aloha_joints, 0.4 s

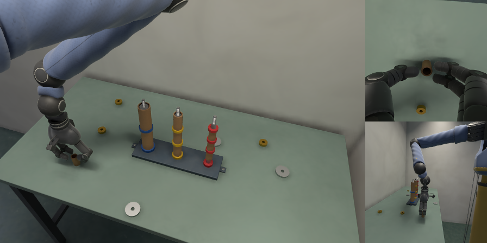R joints 63 80 -108 123 -52 -27 95, 385 -491 40, -1 0 -100, 87 50 -1, 29, tips 0 -26 158, 15 25 160, -15 25 160. Torso joints 848. Base. Camera -330 -358 859, 51 -49 -71, -68 -74 2
[1.095, 1.396, -1.891, 2.152, -0.915, -0.476, 1.660, 0.19, 0.000, -0.026, 0.158, 0.015, 0.025, 0.160, -0.015, 0.025, 0.160, 0.848, 0.000, 0.000, 0.000]

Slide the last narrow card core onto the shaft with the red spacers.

[1.070, 1.382, -1.897, 2.128, -0.878, -0.484, 1.640, 0.19, 0.000, -0.026, 0.159, 0.015, 0.025, 0.161, -0.015, 0.025, 0.161, 0.848, 0.000, 0.000, 0.000]
